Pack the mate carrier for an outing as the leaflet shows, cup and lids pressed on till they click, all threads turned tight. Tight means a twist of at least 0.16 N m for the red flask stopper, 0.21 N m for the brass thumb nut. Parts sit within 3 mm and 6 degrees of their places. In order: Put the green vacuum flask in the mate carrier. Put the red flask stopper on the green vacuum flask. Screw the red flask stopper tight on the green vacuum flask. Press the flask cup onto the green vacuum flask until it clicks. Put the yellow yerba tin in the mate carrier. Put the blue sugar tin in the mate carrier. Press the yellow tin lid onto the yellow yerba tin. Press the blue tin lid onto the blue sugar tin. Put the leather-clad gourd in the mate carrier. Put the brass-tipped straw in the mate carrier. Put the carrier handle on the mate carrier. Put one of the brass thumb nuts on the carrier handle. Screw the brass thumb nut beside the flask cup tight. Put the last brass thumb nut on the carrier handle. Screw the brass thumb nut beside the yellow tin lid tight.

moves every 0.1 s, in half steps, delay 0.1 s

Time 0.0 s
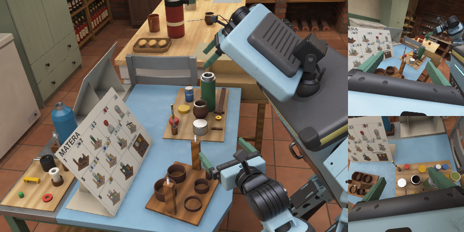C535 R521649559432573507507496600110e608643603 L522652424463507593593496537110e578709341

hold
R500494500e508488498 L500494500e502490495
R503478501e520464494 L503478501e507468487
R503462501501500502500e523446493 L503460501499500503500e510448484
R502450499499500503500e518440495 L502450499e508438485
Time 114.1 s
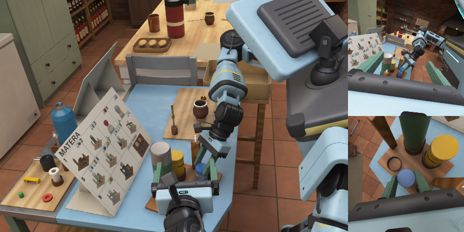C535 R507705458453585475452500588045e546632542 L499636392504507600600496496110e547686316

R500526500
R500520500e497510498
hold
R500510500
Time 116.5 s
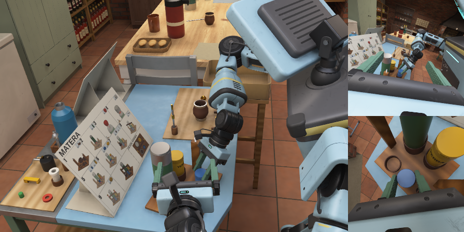C535 R507710458452584474452499588044e545636542 L499636392504507600600496496110e547686316

hold
hold
hold
R500502500 L499512507
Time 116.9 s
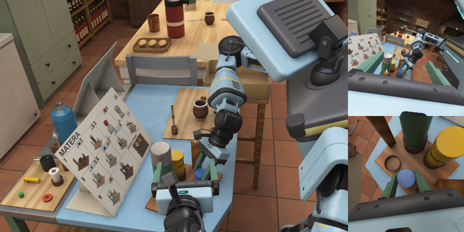C535 R507710458453584475452500588044e545636542 L499635392504507600600496496110e547686316

L500526516
L503546528497502500500
L507564539496504502500
L507578549494506501500
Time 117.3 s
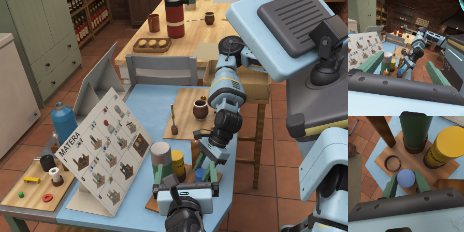C535 R507710458453584475452499588044e545635542 L499641396505508600600496496110e548689318

L508586555494506501496
L508590555493506502500
L509590553493506502491
L508592555493506502500
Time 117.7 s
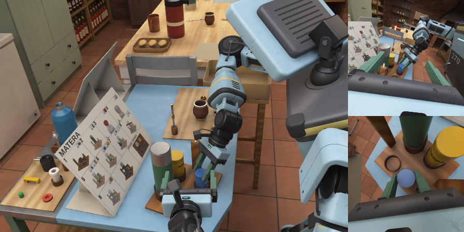C535 R507710458453584475452500588044e545635542 L501659407509512599600497491106e551697323

L508590555492506504491
L509590556490506503500
L509590556492508501491
L509588556493508502500
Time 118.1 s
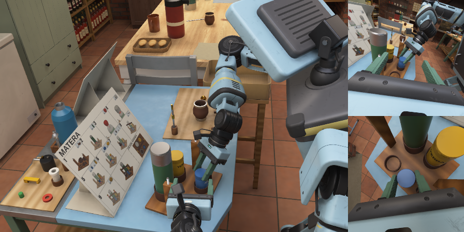C535 R507710458453584475452499588044e545635542 L503679420514518597599498486088e554703329

L508584557492506504491
L508584560492506504500
L508580563493506502492e503526548
L508570563494504501500
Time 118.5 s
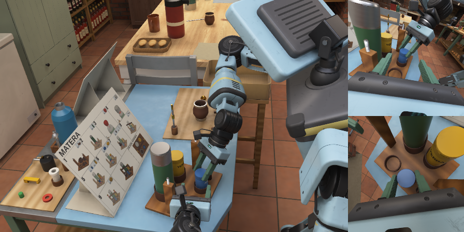C535 R507710458453584475452499588044e545635542 L504698433519523595598499481070e554708337

L508558557496502502500
L506540543496502502500
L503524528
L500510513
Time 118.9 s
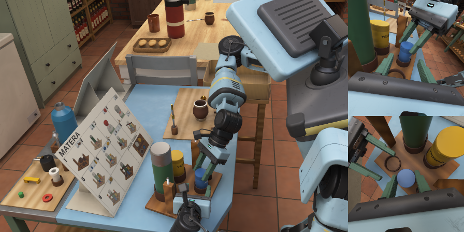C535 R507710458453584475452500588044e545635542 L506711445521526594598500478062e554713347

hold
hold
L504502508
L507506521500500500497
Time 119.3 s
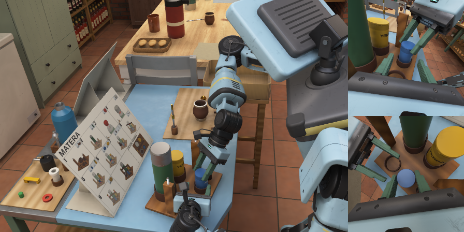C535 R507710458453584475452499588044e545635542 L506712447521527594598500478062e553713348

L509510533
L509512540
L510512542499500502500
L508510537
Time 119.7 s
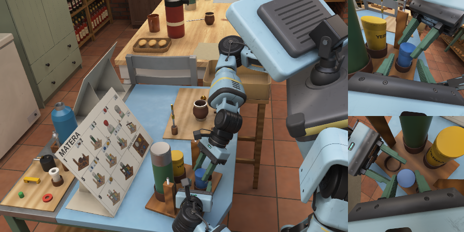C535 R507710458453584475452500588044e545635542 L508715455521527594598500478059e553715354

L508510529
L507508523500500500497
L503504512500500500497
hold
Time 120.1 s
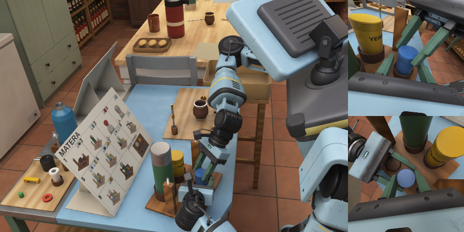C535 R507710458453584475452500588044e545635542 L509716460521527594598500478057e553715357

hold
L500500500500500500460
L500500500500500500460
L498500499500500500460
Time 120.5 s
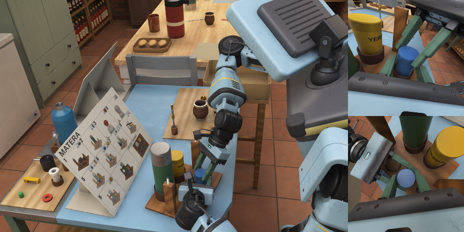C535 R507710458453584475452499588044e545635542 L510717461521527594598500478045e553716357

L500500500500500500460
L500500500502500501460
L500500500502502501460
hold
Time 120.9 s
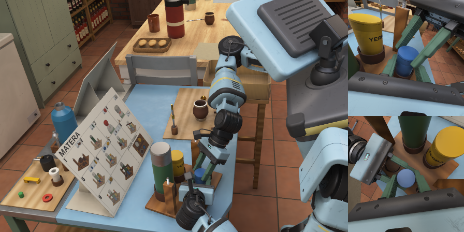C535 R507710458452584476453499588044e545636541 L509717461520527594598501479043e553716357

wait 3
L500504500
L500508500
R503496500 L501510498
R501488498
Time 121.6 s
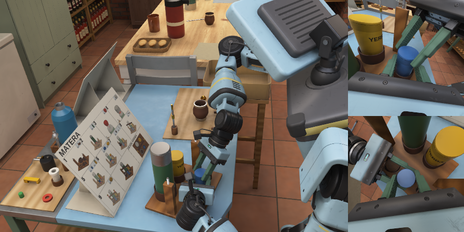C535 R507710458452584476454499589044e545636541 L509717461520526594598501479043e554716357

R501476498e503474502
R503466500e504466501
R503462500
R499478502
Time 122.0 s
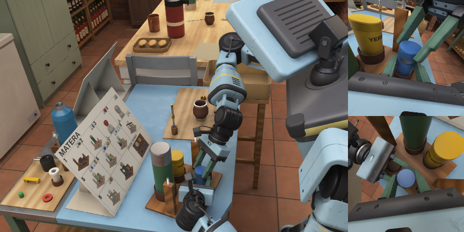C535 R507706458453585475452499588044e545632541 L509717461521526594598501478043e553716357

hold
R498498499
hold
hold
R497508500500502500500
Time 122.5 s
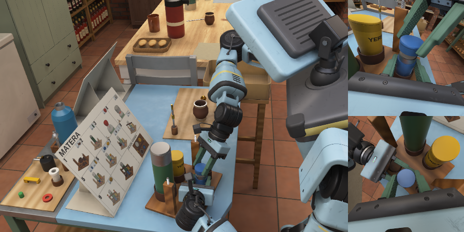C535 R507704458453585475452500588044e546630542 L509717461521526594598501478043e553716357

R496516502500504500500
R496522502
R499524502
R500522500
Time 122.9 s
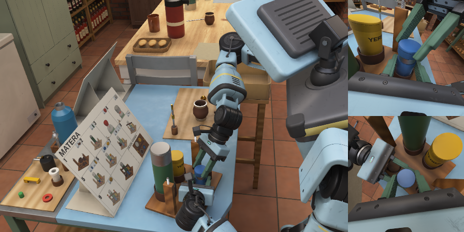C535 R507707458453585476454500589044e545632541 L509717461521526594598501478043e553716357

R499518502
hold
R499508502
hold
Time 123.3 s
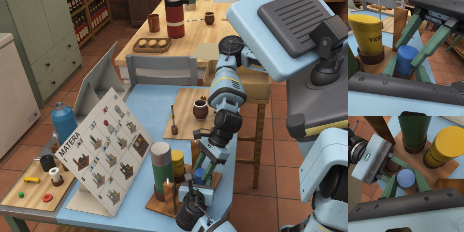C535 R507710458452584475454500589044e545635542 L509717461521526594598502478043e553716357

L500508500497500498500
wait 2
R500510500
R499514502
R499518502e497504495
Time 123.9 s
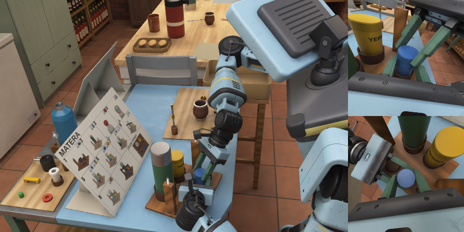C535 R507710458452584475454500589044e545636542 L509717461521526594598501478043e553716357

R499520502
R499520502
R499520502501500498500
hold
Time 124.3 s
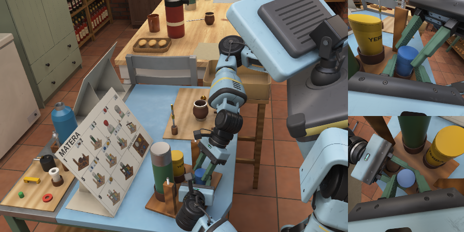C535 R507710458452584475454500589044e545635541 L509717461521526594598501478043e553716357

hold
R499512502 L500506500
R499504502502500497512 L500502500497500498514
R499502502
hold
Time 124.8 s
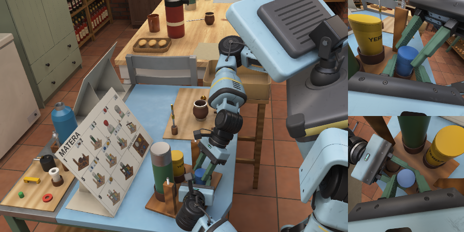C535 R507710458452584476454500589050e545635542 L509717461521526594598501478044e553716357

hold
R500500500 L500500500
hold
hold
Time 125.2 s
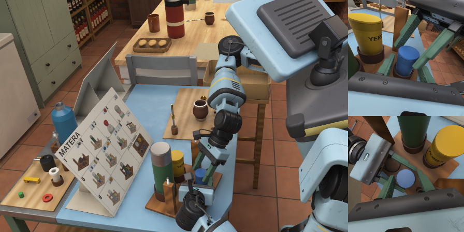C535 R507711458453585476454500589056e545635541 L509717461521527594598500478057e553716357

L497498488
L493492474
L489486453
L486480435e506490461
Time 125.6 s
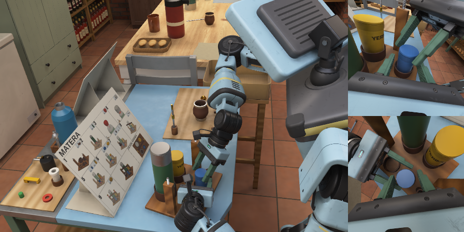C535 R507711458453585476454500589056e545635541 L508715457521527594598500478057e553715355

L483468422503498500500
L482450417504498498500
L486432422505496497500
L490418433505496497500
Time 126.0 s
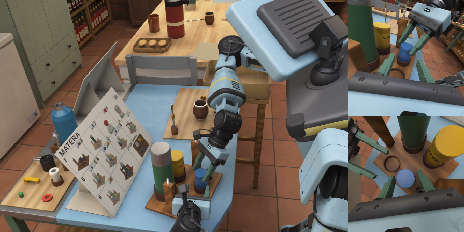C535 R507711458453585476454500589056e545635541 L505706439519525595598500480057e554712344

L491412441507494498500
L489408443507494498500
L491408441508494496500
L492408440508494496500
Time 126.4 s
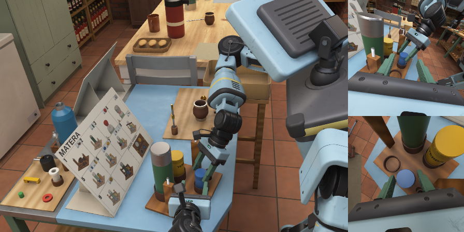C535 R507711458453585476454500589056e545635541 L503684424515519597599499485057e553704331

L493410441508494496500e497476472
L491410441508492496500
L491410441508492496500
L491410441508494499500
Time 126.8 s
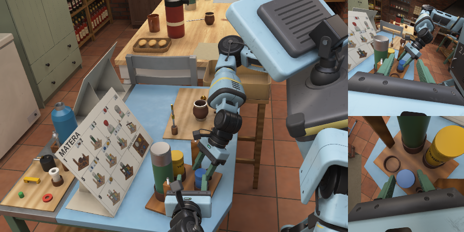C535 R507711458453585476454500589056e545635541 L501666412510515598599497490057e552700326

L491408441508494499500
L491410441507494498500
L492416445507496498500
L493426451
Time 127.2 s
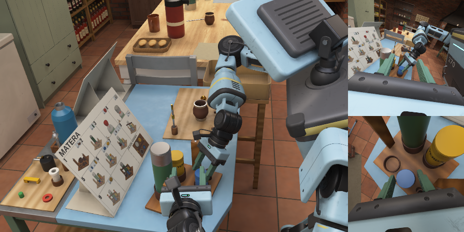C535 R507711458453585476454500589056e545635541 L500644398506509599600496495057e549690318

L495446465503498500500
L496468479
L499486492
L498496499
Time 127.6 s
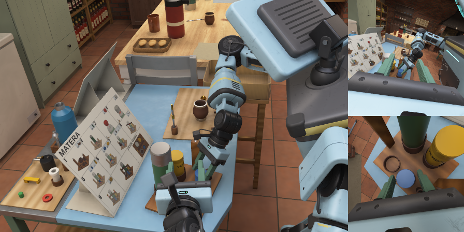C535 R507711458453585476454500589056e545635541 L499636392505508600600496496057e547686316

hold
hold
R500486500
R499470502
R495446506e511458509
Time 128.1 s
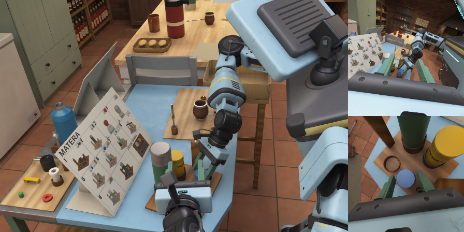C535 R507710458453585476454500589056e545634541 L499636392505507600600496496057e547686316

R490426515500498500500e520442516
R477424538500496500500e537438534
R465430559500496500500
R459438574501496498500
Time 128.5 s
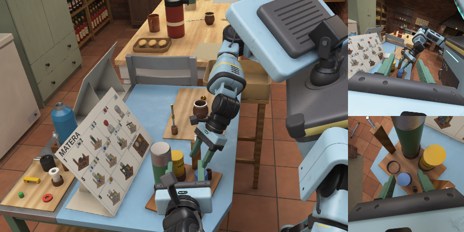C535 R504695462453585475453500588056e550623546 L499636392505507600600496496057e547686316

R459446583501494498500
R463452588500494500500
R468456592500494500506
R475464595501494498500e553500542
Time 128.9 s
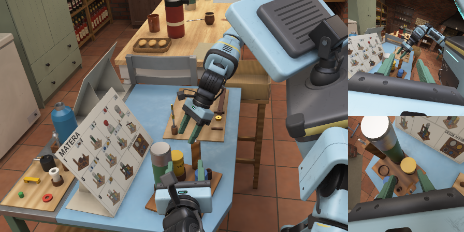C535 R495683480454585474449499586056e562618557 L499636392505507600600496496057e547686316

R480470599501494498506e553504540
R486476601501494498500e551514538
R493484605501494498506e551518536
R498492606500494500500e551520533
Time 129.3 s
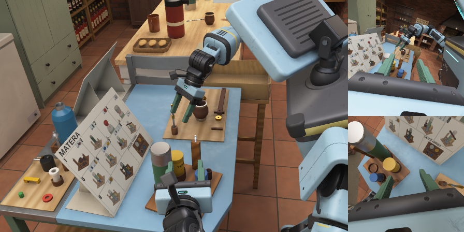C535 R491675502456585472445500584068e574619566 L499636392505507600600496496057e547686316

R505498606501494498505e550522530
R510504606501492498500e550522527
R517514603501492498506
R523524600500494500500
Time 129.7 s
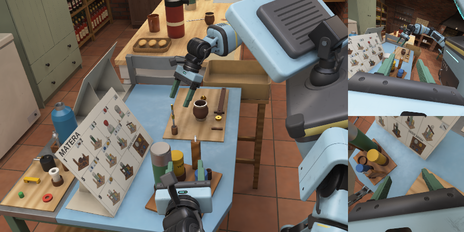C535 R492675529458586469441500580085e588626574 L499635392505507600600496496057e547686316

R529534598500494500505
R536540593501494498500
R542546585501496498505
R547554579501496498500
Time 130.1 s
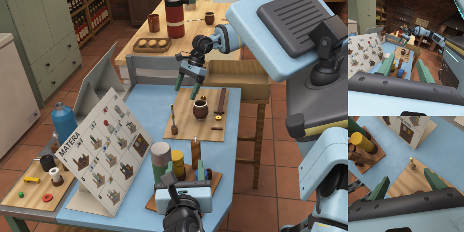C535 R498681547460586468437500578090e596631578 L499636392505507600600496496057e547686316

R549558573501494498503e544520509
R548560561e543516507
R545556549500498500500
R534542535500498500500
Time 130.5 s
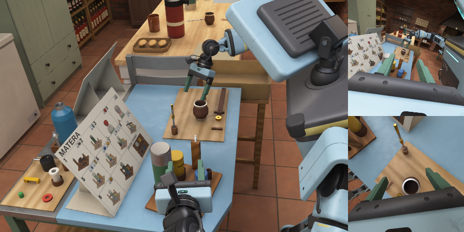C535 R508694563461586467435500576098e606636580 L499635392505507600600496496057e547686316

R521524522
R508510509
R503504502
hold
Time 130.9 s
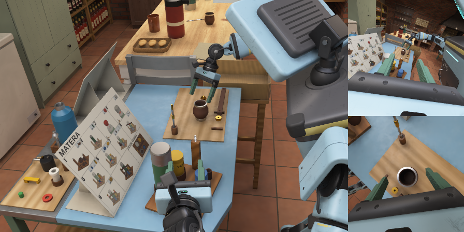C535 R514700569462586467434500575098e610639580 L499636392505507600600496496057e547686316

hold
R500510497
R498524496
R495544493
R495558493501498498500
